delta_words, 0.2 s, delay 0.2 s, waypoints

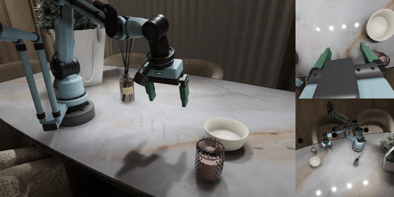R 51 232 525, 16 94 29, 88 -1 -47, 94. Camera 1141, -2 40 92, 100 4 0

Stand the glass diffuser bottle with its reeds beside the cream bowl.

R left 57 up 3 away 87 tipaway 11 ccw 13 tipright 4
